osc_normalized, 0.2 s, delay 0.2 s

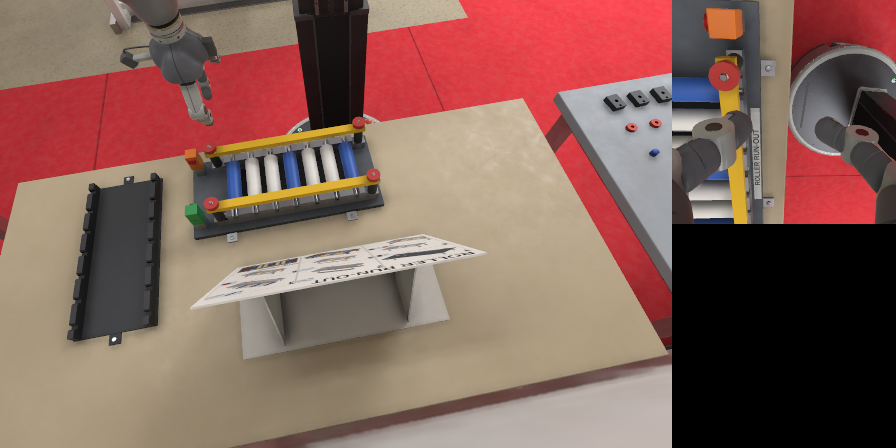R 380 -317 1022, -5 0 -100, -100 -5 5, 48, tips 0 -37 176, 30 124 157, 0 34 178, -30 123 159. Base. Camera 988 -84 1594, -44 2 -90, 11 99 -3

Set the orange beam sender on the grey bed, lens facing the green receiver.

done
